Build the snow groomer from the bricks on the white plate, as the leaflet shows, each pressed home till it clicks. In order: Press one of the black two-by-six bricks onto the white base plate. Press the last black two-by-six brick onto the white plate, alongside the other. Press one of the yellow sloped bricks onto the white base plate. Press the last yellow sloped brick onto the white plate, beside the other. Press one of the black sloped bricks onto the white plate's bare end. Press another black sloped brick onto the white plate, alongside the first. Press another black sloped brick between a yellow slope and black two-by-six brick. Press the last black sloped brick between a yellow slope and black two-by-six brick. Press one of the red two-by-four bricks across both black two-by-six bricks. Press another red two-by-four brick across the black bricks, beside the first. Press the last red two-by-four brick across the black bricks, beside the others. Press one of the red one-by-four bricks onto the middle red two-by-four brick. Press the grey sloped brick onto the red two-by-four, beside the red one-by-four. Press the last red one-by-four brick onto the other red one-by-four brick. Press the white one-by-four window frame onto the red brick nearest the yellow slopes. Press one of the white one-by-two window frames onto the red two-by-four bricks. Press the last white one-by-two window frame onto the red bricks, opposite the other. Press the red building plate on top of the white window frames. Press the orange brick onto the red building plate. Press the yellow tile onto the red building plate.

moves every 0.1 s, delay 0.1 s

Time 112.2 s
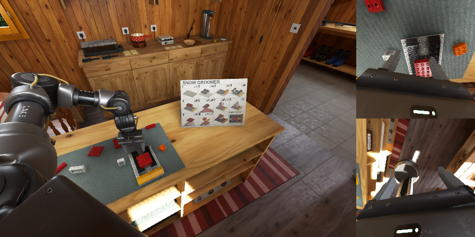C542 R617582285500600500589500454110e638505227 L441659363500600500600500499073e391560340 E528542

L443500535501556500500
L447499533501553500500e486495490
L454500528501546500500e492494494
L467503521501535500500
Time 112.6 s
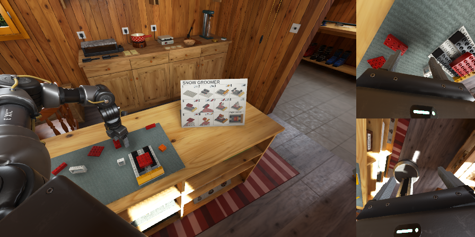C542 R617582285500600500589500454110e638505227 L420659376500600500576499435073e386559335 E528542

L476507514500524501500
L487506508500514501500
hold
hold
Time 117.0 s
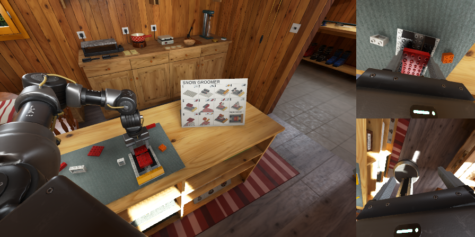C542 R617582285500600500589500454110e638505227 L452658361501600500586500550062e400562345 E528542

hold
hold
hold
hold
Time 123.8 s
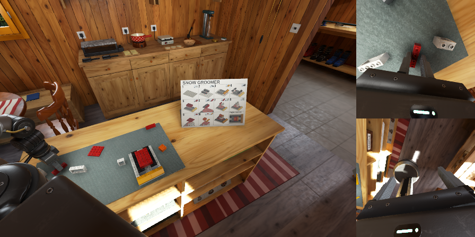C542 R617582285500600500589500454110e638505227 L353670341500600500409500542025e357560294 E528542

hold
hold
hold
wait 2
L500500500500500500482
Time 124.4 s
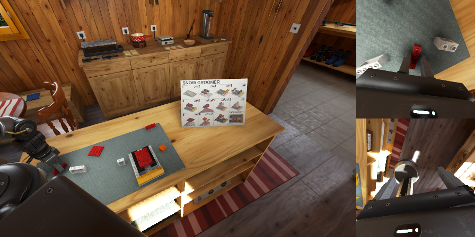C542 R617582285500600500589500454110e638505227 L353671341500600500409500542025e357560295 E528542

hold
hold
hold
hold
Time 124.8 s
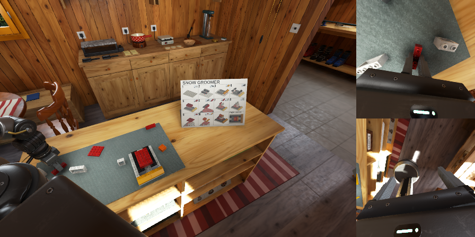C542 R617582285500600500589500454110e638505227 L353671341500600500409500542014e358560295 E528542

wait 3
L509492500500502500500
L519483502500503500500
L535469504500506500500
L547462506500508500500
L562469508500511500500
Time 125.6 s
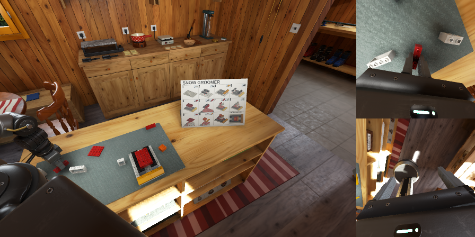C542 R617582285500600500589500454110e638505227 L362663342500600500412500547014e356559291 E528542

L571483509499512500500
L577495510499513500500
L578499511499513500500
L578500510500514499500
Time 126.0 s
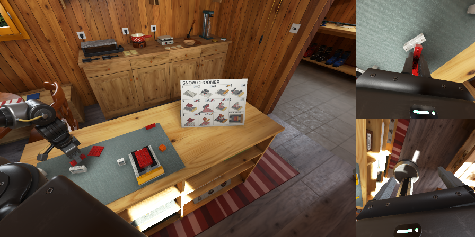C542 R617582285500600500589500454110e638505227 L392657346499600500421499562014e361559303 E528542

L578500509500514499500
L577500509500513500500e537503556
L578500510500513500500e546502558
L578499511500513500500e552500557
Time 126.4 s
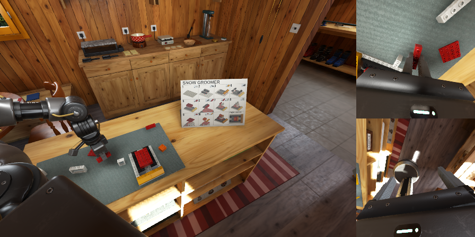C542 R617582285500600500589500454110e638505227 L417657350499600500432499573014e375560324 E528542

L576500509499513499500e556502552
L569500508500512499500
L559499507500510500500
L544500505500508500500
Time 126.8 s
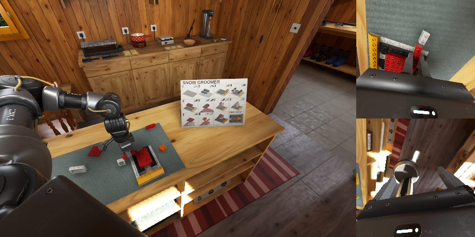C542 R617582285500600500589500454110e638504227 L445657354500600500445500583014e395561342 E528542

L529501504500505500500
L514502502
hold
L501500500
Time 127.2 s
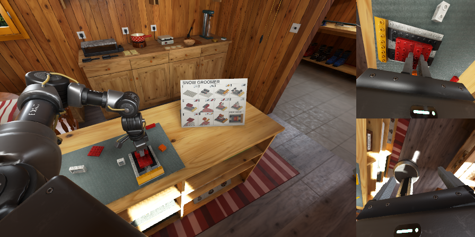C542 R617582285500600500589500454110e638505227 L455657355500600500450500587014e402562346 E528542

hold
hold
hold
hold
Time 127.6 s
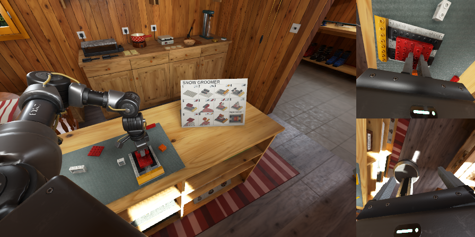C542 R617582285500600500589500454110e638505227 L456657356500600500450500587014e402562346 E528542

hold
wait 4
L499501500
L499502500
L499504500
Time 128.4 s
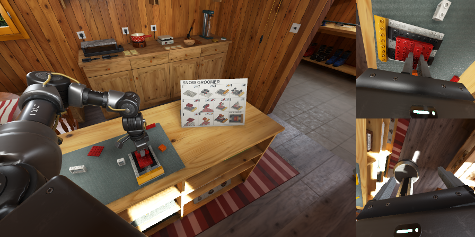C542 R617582285500600500589500454110e638505227 L455658356500600500450500587014e402562346 E528542

L500506500
L500507499
L500508499
L500510499
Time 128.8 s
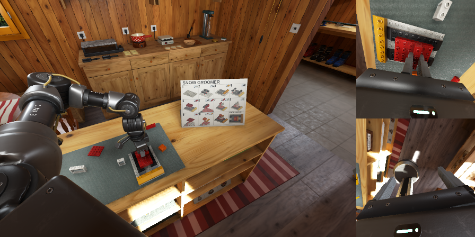C542 R617582285500600500589500454110e638505228 L456659356500600501450499586014e402563347 E528542

L500511499
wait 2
L500508499
L500505499
hold
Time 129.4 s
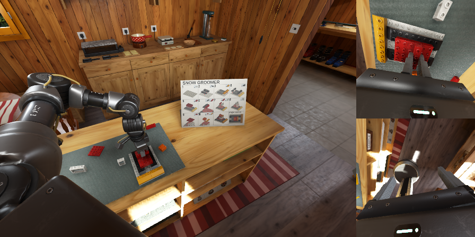C542 R617582285500600500589500454110e638505228 L456659356500600501450499586014e402563347 E528542

hold
hold
L500504499
L500503499
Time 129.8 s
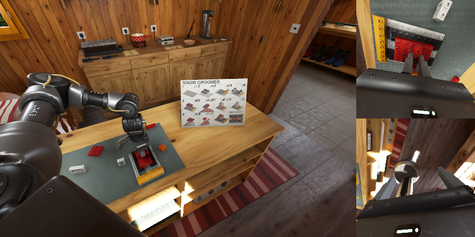C542 R617582285500600500589500454110e638505228 L455659356500600501450499586014e402563347 E528542

L500502499
L500500500
L500498500
L500496500
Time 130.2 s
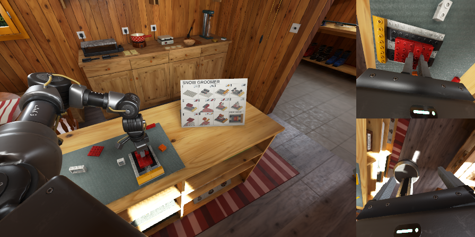C542 R617582285500600500589500454110e638505227 L455659355500600500450500587014e402563346 E528542

L501496500
hold
L501502500
L500504500
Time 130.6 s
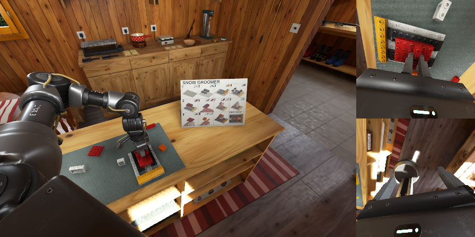C542 R617582285500600500589500454110e638505227 L456658356500600500450500587014e402562346 E528542

L500507500
L500507500
L500509499
L500509500
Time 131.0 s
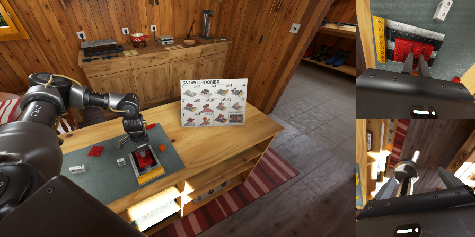C542 R617582285500600500589500454110e638505228 L456660356500600501450499587014e403564347 E528542

hold
hold
L499504499
L499501499
hold
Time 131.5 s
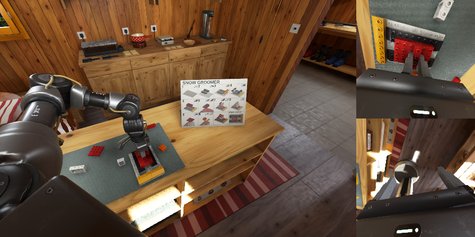C542 R617582285500600500589500454110e638505227 L456660356500600501450499587014e402563347 E528542

hold
hold
hold
L500501500
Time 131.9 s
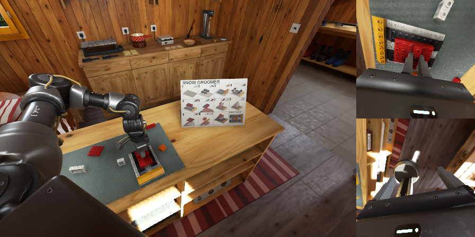C542 R617582285500600500589500454110e638505227 L456660356500600500450500587014e402564346 E528542

L500501500500501500540
L500501500500501500540
L500501500500500500540
L500500500500500500540
L500499500500500500530
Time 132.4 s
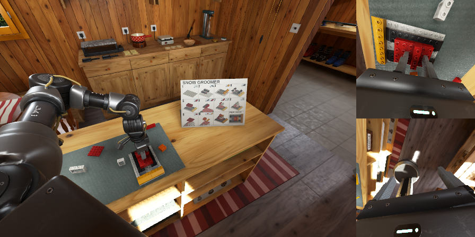C542 R617582285500600500589500454110e638505227 L456660355500600500450500587057e402564346 E528542

hold
hold
hold
L499500500500499500500
L496497498500498500500e495496498
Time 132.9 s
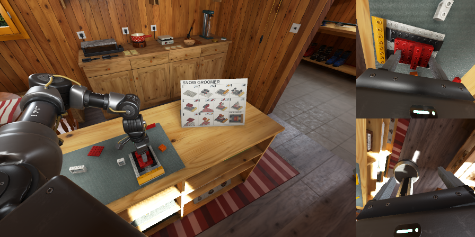C542 R617582285500600500589500454110e638505227 L456660355500600500450500587073e402564346 E528542

L489495495500496500500e490494495
L479496489500492500500
L466499484500487500500
L453500477500481500500
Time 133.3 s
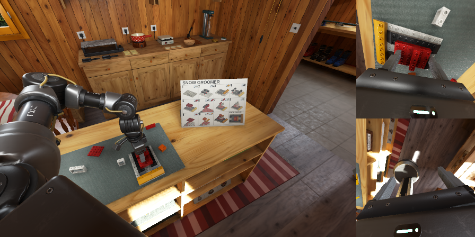C542 R617582285500600500589500454110e638505227 L450659353500600500444500583073e395562342 E528542

L442500473500477500500
L434500469500474500500
L430500467500472500500
L429500466500471500500
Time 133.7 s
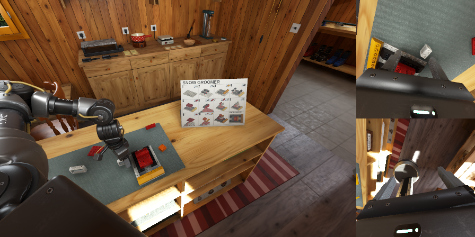C542 R617582285500600500589500454110e638505227 L429659342500600500422500562073e374562324 E528542

L428500465499471500500
L429500466500472500500
Re500500501 L428500465500471500500e464492420
L429500466500471500500e472494420
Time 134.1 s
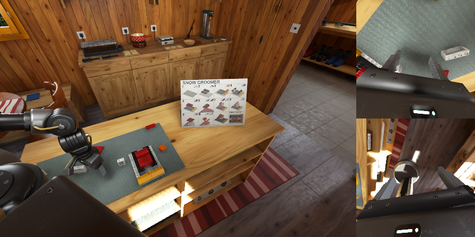C542 R617582285500600500589500454110e638505227 L402659329500600500404500528073e357558294 E528542

L429500466500471500500e480494424
L428500466500471500500e487494430
L431500467500473500500
L438500471500475500500
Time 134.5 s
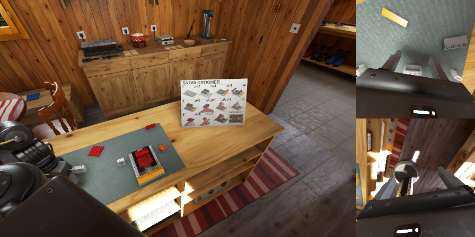C542 R617582285500600500589500454110e638505227 L371659314501600500401501486073e352556267 E528542

L448501476500479501500
L462504482500485501500
L475507488500490501500
L488506495
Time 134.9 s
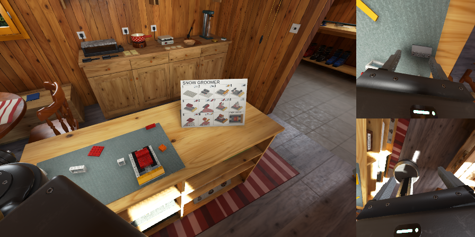C542 R617582285500600500589500454110e638505227 L356660307500600500406500466073e352555257 E528542

hold
L500500500500500500500
hold
hold
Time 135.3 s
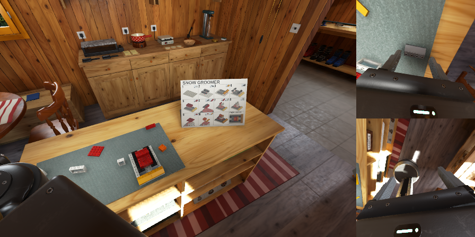C542 R617582285500600500589500454110e638505227 L354661306500600500407500463073e352555257 E528542

L500505501500499500500e500506502
L500513503500498500500e500510506
L500519503500498500500e500514507
L500519502
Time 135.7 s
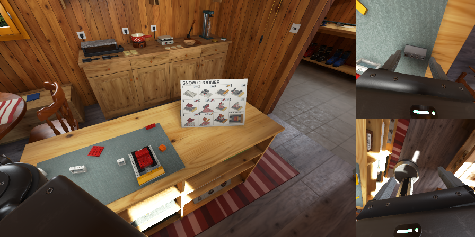C542 R617582285500600500589500454110e638505227 L354665307500600500408500461073e352558258 E528542

L500516501
L500513500
L501510499
L500506500
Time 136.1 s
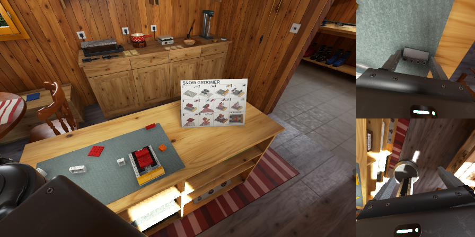C542 R617582285500600500589500454110e638505227 L354670307500600500408500461073e352561260 E528542

hold
L500500500
hold
hold
hold
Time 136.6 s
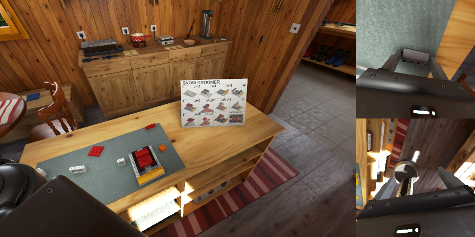C542 R617582285500600500589500454110e638505227 L354671307500600500408500461073e352561260 E528542

hold
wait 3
L499500500500500500479
hold
hold
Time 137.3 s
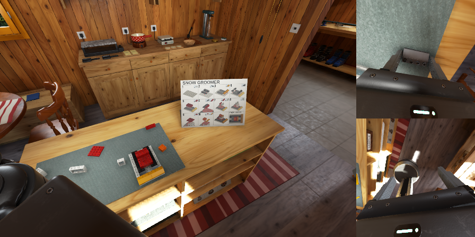C542 R617582285500600500589500454110e638505227 L354671307500600500408500461063e352561260 E528542

hold
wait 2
L508493503500506500500
L517484508500514500500
L531466517500527500500
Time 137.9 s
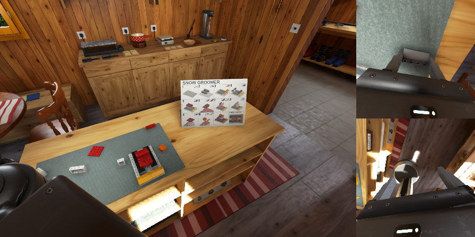C542 R617582285500600500589500454110e638505227 L357669308500600500405500468062e352559261 E528542

L543454523500537500500e501479516
L556456530500549500500e502486530
L564470533499555500500e504496546
L569485537499560500500
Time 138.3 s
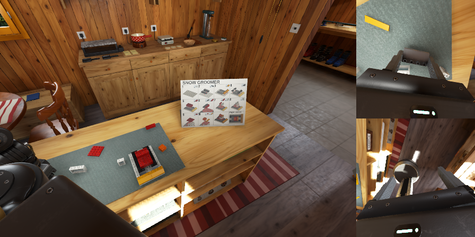C542 R617582285500600500589500454110e638505228 L379652320500600500406500535062e352554271 E528542

L570495538499561500500
L571500539500561500500
L570500537500561500500
L571500536500561500500
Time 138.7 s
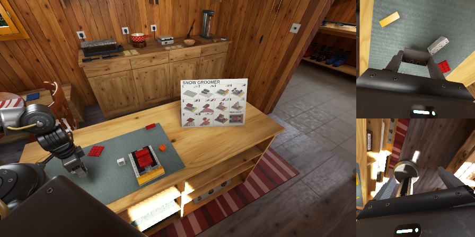C542 R617582285500600500589500454110e638505227 L405652335500600500461500592062e359557300 E528542

L569499536500560500500
L570500537500560500500e547511569
L568500537500559500500e552507563
L566500536501557500500e556504557
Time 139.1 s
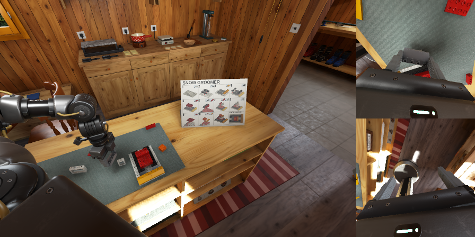C542 R617583285500600500589500454110e638505227 L428652347500600500529500596062e377562326 E528542

L561500532500553500500
L552499526500545499500e548499537
L540499521500535499500e539496527
L526501514501524499500e526494517
